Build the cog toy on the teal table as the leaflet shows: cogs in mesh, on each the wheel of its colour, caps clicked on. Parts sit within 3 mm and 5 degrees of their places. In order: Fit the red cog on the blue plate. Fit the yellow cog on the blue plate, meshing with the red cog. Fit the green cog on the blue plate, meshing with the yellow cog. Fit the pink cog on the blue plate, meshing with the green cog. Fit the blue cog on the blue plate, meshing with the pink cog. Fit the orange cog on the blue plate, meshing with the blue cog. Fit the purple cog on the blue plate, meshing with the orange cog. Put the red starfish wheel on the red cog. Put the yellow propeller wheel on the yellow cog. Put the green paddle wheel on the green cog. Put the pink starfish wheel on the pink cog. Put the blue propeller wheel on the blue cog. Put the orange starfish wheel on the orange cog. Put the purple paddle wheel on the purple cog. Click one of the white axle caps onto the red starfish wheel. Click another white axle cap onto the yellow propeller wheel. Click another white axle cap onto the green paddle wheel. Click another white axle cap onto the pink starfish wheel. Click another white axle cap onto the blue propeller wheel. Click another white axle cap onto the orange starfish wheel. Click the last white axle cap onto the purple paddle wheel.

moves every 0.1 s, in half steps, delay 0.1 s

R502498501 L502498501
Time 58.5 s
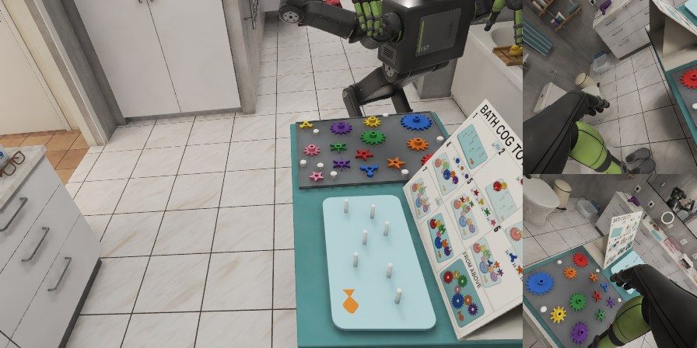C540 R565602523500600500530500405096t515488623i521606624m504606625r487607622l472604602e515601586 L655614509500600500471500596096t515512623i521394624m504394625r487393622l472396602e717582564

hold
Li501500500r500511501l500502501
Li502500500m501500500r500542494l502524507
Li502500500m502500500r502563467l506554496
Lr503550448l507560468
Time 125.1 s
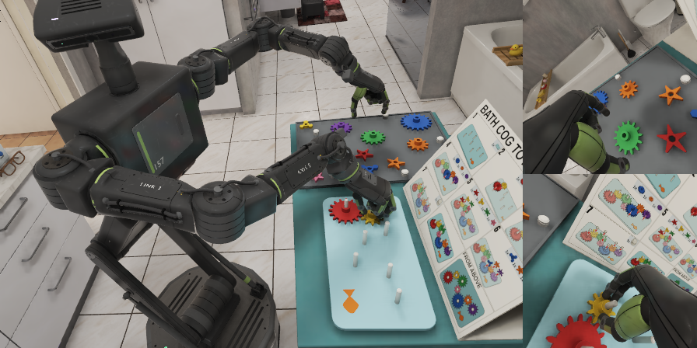C540 R547674410500600499597500476027t515527624i524569625m506569624r490542557l478542552e466618363 L562654491500600500400500497049t515497624i515410625m506456574r490460566l479461559e487609548

R468458472500504500500i500501500l500499503
R450454453500506500500r500500502l500500503
R436458439500508500500l500500502e467476426
R428464433500510500500r500500502e460474422
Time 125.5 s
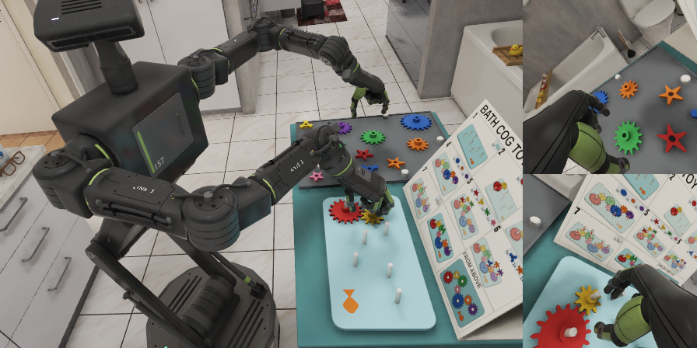C540 R541666404500600499596500474045t515516624i524576625m507577625r490541561l478540557e463614355 L562654491500600500400500497049t515497624i515410625m506456574r490460566l479461559e487609548

R425468430502510501500r500500502l501500501e452478422
R423470429502510501500r500500502l501500501e447480425
R422472431500510503500r500500502
R425470430499510502500l500499501
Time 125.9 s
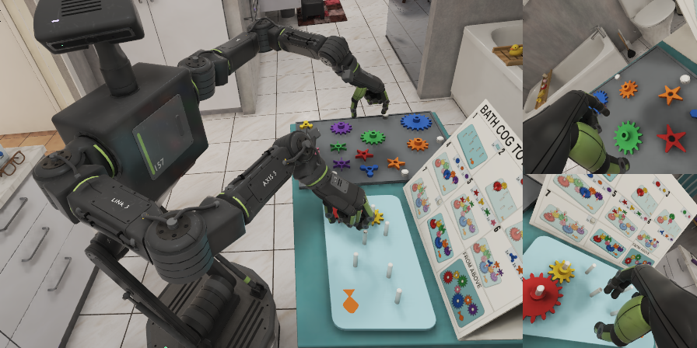C540 R526659389500600500594500467045t515517624i524576625m507577625r490541564l479540558e453609337 L562654491500600500400500497049t515497624i515410625m506456574r490460566l479461559e487609548

R425472430500510500500r500499501
R423470429502510501500r500499501
R422470428500510503500e427480447
R423472429500510503500e423480452
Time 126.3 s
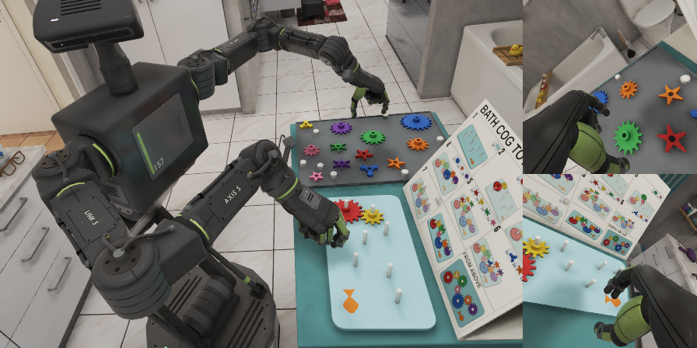C540 R510653374501600500592499460045t515517624i524576625m507577625r490540566l478539559e439607323 L562654491500600500400500497049t515497624i515410625m506456574r490460566l479461559e487609548

R425472430502510501500e416486454
R423472429500510500500
R423472429499510502500
R423472429500510503500
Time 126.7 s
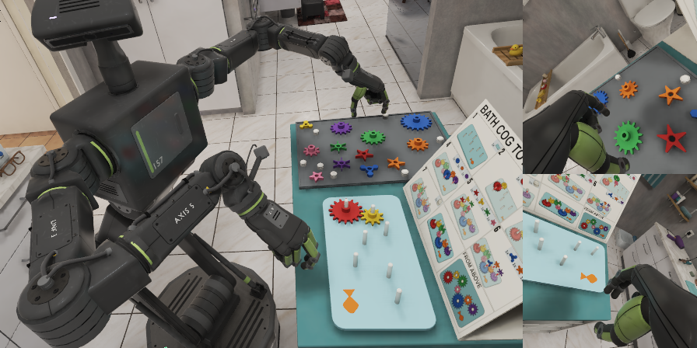C540 R494647359501600500588499453045t515517624i524576625m507577625r490540566l478539559e421603312 L562654491500600500400500497049t515497624i515410625m506456574r490460566l479461559e487608548

R425470430502510501500
R425472430500510500500
R428474433499510502500
R436478442499508502500
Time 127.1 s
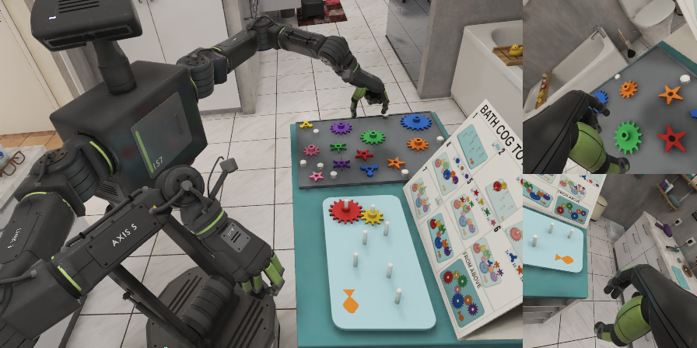C540 R479642344500600500585500447045t515517624i524576625m507577625r490540566l478539559e399603307 L562654491500600500400500497049t515497624i515410625m506456574r490460566l479461559e487608548

R449486455500506500500
R465496467500504500500
R479502481502502501500
R491502493
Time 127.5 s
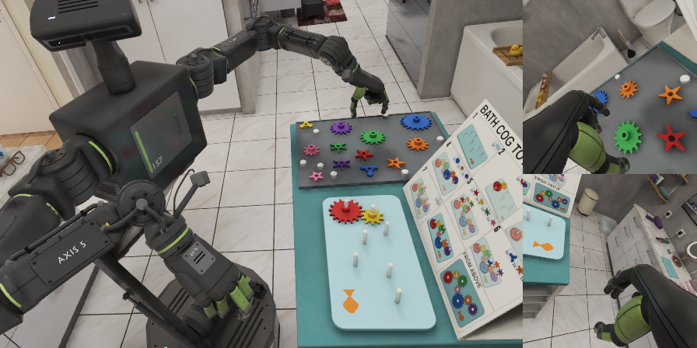C540 R468639333500600500582500443045t515517624i524576625m507577625r490540566l478539559e383604307 L562654491500600500400500497049t515497624i515410625m506456574r490460566l479461559e487608548

hold
hold
hold
hold
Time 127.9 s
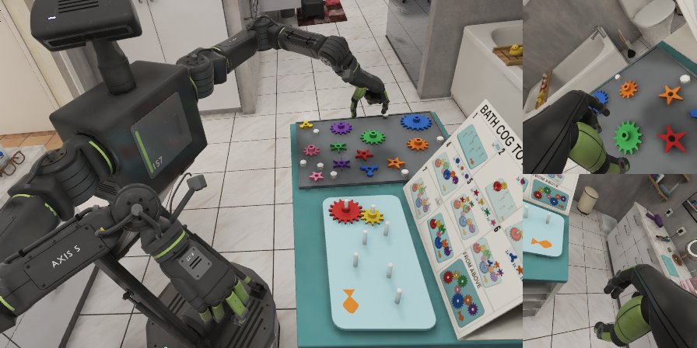C540 R467639332500600501582501442045t515517624i524576625m507577625r490540566l478539559e381604307 L562654491500600500400500497049t515497624i515410625m506456574r490460566l479461559e487608548

R499498502
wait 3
Li501499500m500500501
Lt500504500i502495500m499499511
Lt500509500i505491500m498488532
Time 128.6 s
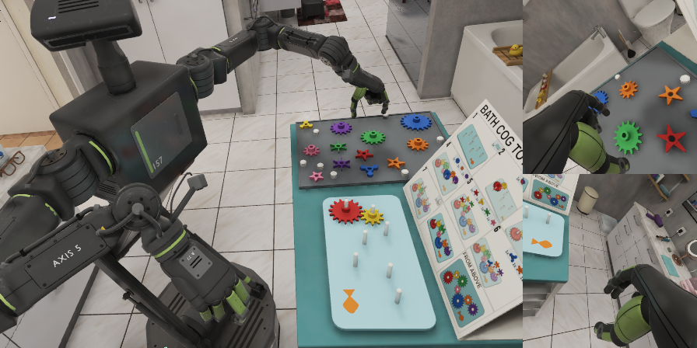C540 R467639332500600501582501442045t515517624i524576625m507577625r490540566l478539559e382604307 L562654491500600500400500497049t515497624i515410625m506456575r490460566l479461559e487608548

Lt500513499i506490500m499459546
Lt500511498i506490499m501446537
Li504494499m502452516
Lm502473502
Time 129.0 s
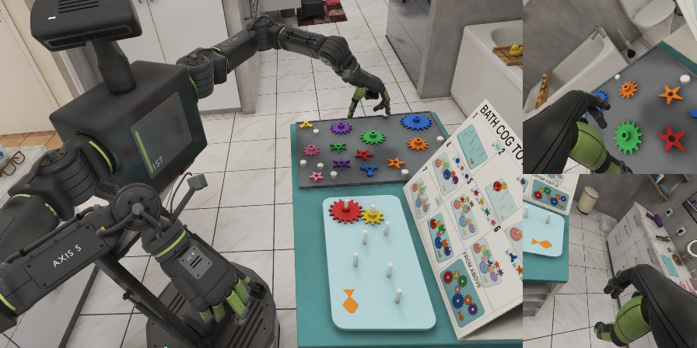C540 R467639332500600501582501442045t515517624i524576625m507577625r490540566l478539559e382604307 L562654491500600500400500497086t515510624i522397625m505420623r490460566l479461559e487608548

hold
hold
hold
L500506503t500496501i500503501m500502500
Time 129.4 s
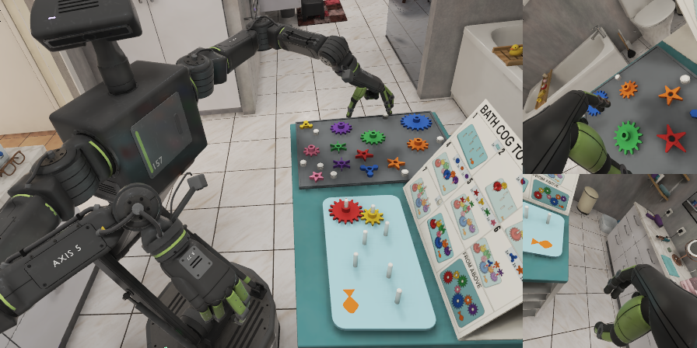C540 R467639332500600501582501442045t515517624i524576625m507577625r490540566l478539559e382604307 L562654491500600500400500497096t515512623i524395624m507393625r490460566l479461559e487608548

L505518507500498500500t500482502i500514501m500512500
L511538511500496500500
L514554514500496500500t500486501i500510500m500512500
L516560515500496500500t500496500i500509500m500512500
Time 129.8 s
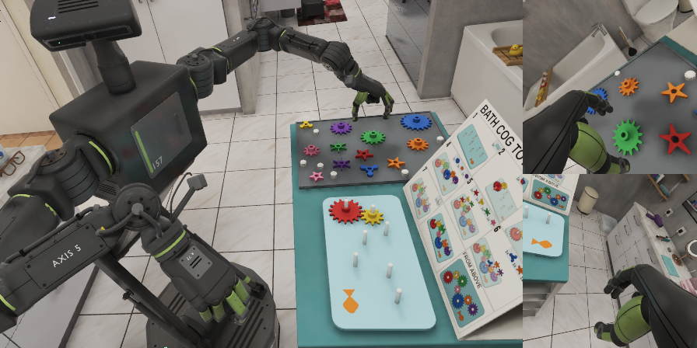C540 R467639332500600501582501442045t515517624i524576625m507577625r490540566l478539559e382604307 L564660493500600500400500495075t515496625i523408626m507404625r490460566l479461559e487609548

L515558517t500495500i500504500m500511500
L509544512i500503500m500505500
L503526505t500501500i500499500
Lt501491499i500505499m500505499r500500499l500500499
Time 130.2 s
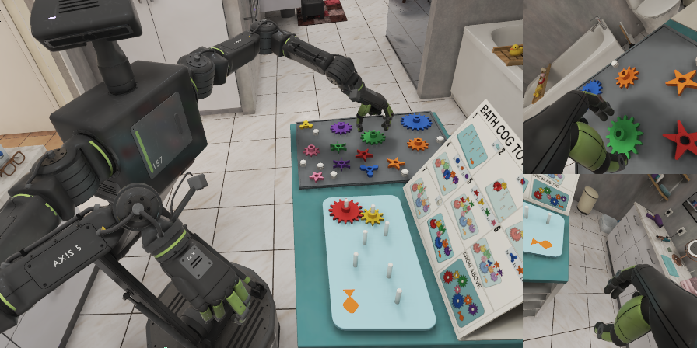C540 R467639333500600501582501442045t515517624i524576625m507577625r490540566l478539559e382604307 L567672496499600500400499494061t515491625i523414626m507415625r490460566l479461559e488610547

L497500500t500499500i500503500m500501500r500500501l500500501
Lt501487499i500506500m500507499r500500499l500500499
L497498500500498500500t500503500i500499500m500498500r500500501l500500501
Li500499500m500498500
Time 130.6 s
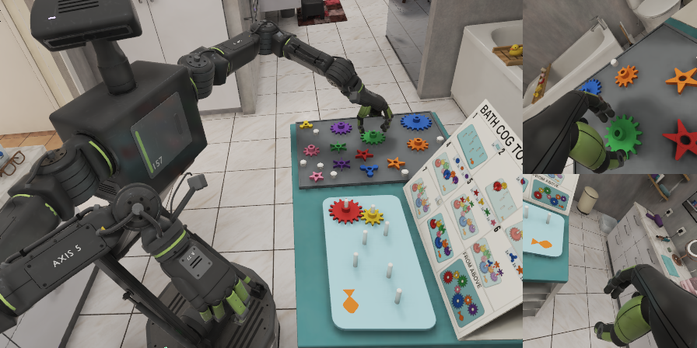C540 R467639332500600501582501442045t515517624i524576625m507577625r490540566l478539559e382604307 L567673496500600500400500493049t515483624i523419626m507420625r490460565l478461559e488611547

hold
L498500499t500494500i500506500m500506500
L500510500t500488500i500512500m500512500
L500522500t500488500i500512500m500512500
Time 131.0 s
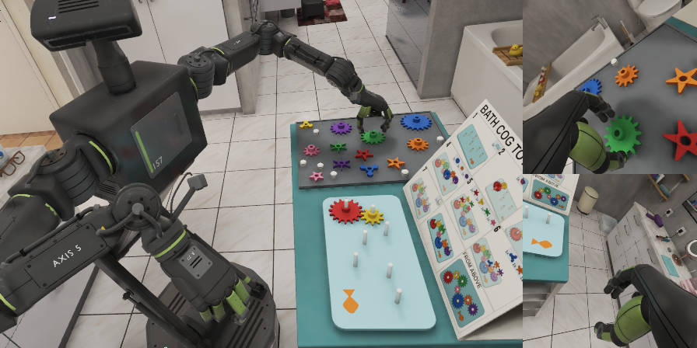C540 R467639332500600501582501442045t515517624i524576625m507577625r490540566l478539559e382604307 L567673496500600500400500493050t515485624i523420626m507421625r490460566l478461560e489611547

L498518499t500489500i500512500m500512500
L498508499t500490500i500512500m500512500
Lt500491500i500506500m500505500
Lt500496500i500505500m500505500
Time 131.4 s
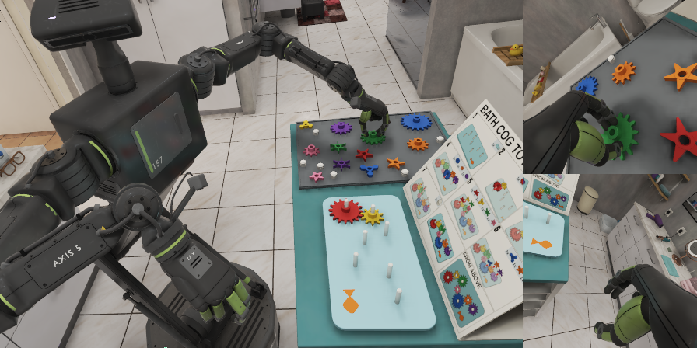C540 R467639332500600501582501442045t515517624i524576625m507577625r490540566l478539559e382604307 L568677496500600500400500493020t515471625i524436626m507437625r490460566l478461560e489612547

Lt500501500i500501500m500501500
Lt500495498i500505499m499504499r500500499l501499499
L498488499t501486495i499508497m499506497r500500497l501500497
L498476493500502500500t502480493i498510496m499509496l501500497
L495464473500504500500t502482494r500500497l501500497
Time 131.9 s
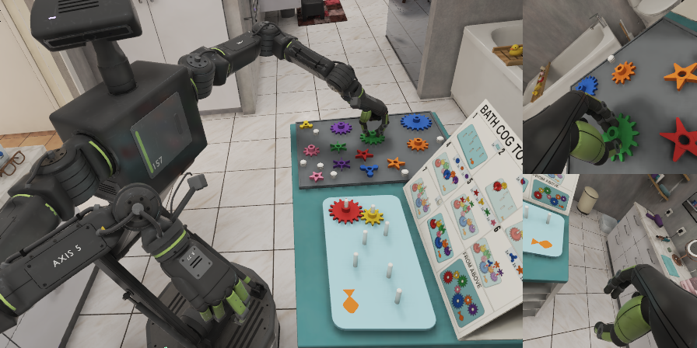C540 R467639332500600501582501442045t515517624i524576625m507577625r490540566l478539559e382604307 L568676496500600500400500493014t515468624i524439625m506438625r490460565l479461559e489612547

L490460449501508498500i498510497m500509496r500500497l501499497
L485464419500514500500r500500497
L483472402500518500500r500500497l500500498
L482478391500518500500r500499497l500500498e545510459
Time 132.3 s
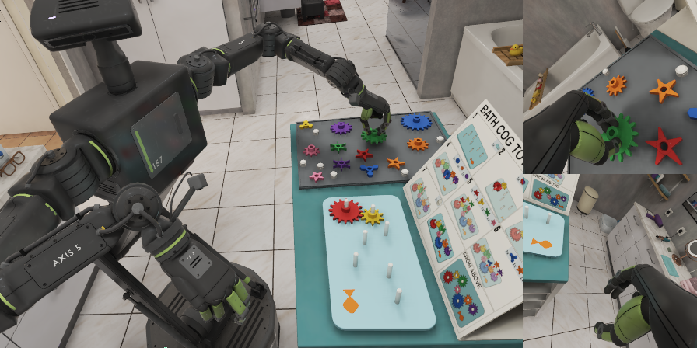C540 R467639333500600501582501442045t515517624i524576625m507577625r490540566l478539559e382604307 L566669485500600500400500499013t515468624i523440625m506439625r490460561l479460555e493612544

Re502496501 L481484388500518500500e550508450
L480484390500518500500r500499497l500499498e549506444
L479484391498518499500e548508436
L480486393498518499500
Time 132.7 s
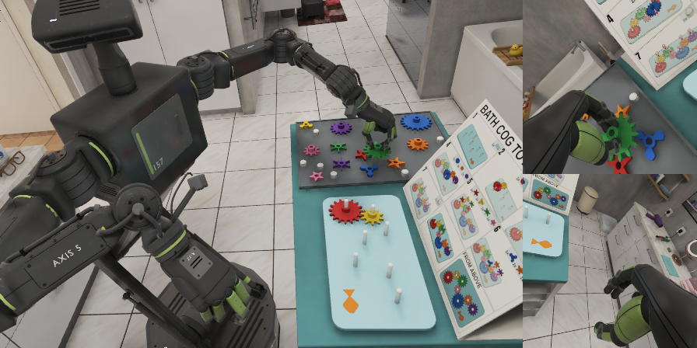C540 R467639332500600501582501442045t515517624i524576625m507577625r490540566l478539559e382603307 L563665461500600500401500513013t515468624i523440625m506439624r490459558l479460553e503614533

L482486391500518500500r500499499l500499499
L480486390500520500500
L480486390498520499500
L482486391498518499500m500508497r499499499e533498416
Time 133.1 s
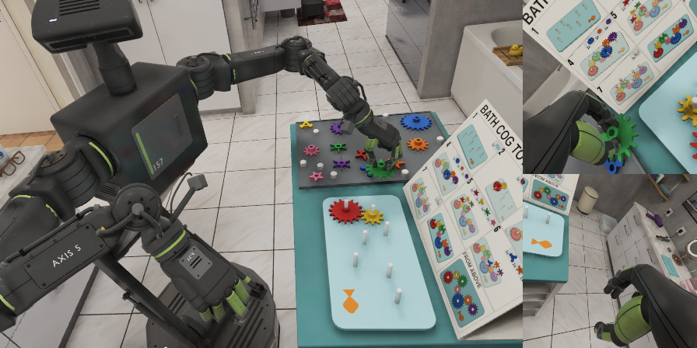C540 R467639332500600501582501442045t515517624i524576625m507577625r490540566l478539559e381603307 L559663437500600500404500527013t515468624i523440625m506439624r490458556l478459551e513616518

L482484391500518500500
L480484393500518500500
L481486395498518499500
L484490408498516499500
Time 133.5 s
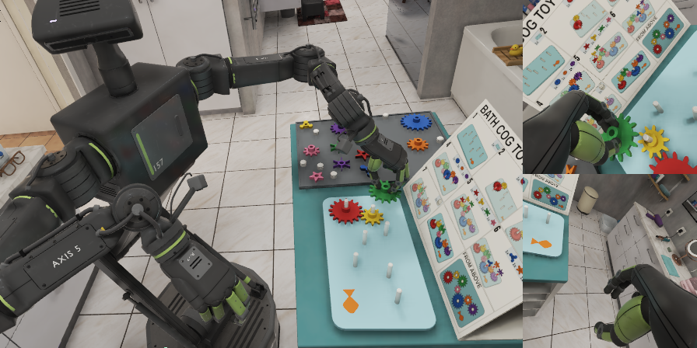C540 R467639332500600501582501442045t515517624i524576625m507577625r490540566l478539559e381604307 L556660413500600500408500539013t515468624i523440625m506439625r490457556l478458551e519616499

L485494425498514499500
L490500451498508499500
L494504475498504499500e501496473
L496504492
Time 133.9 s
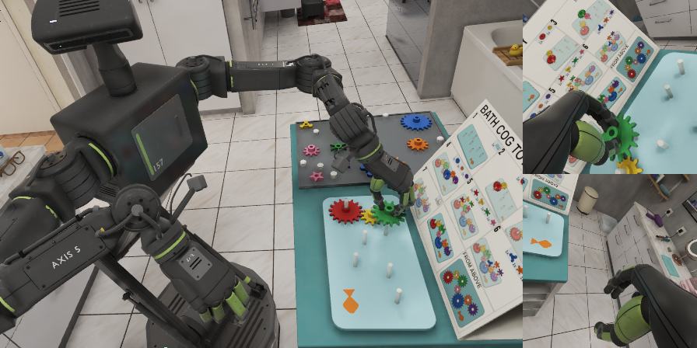C540 R467640332500600501582501442045t515517624i524576625m507577625r490540566l478539559e381604307 L553659396500600500413500548013t515468624i523440625m506439625r489457556l478458551e521617485

L498500499
hold
hold
hold
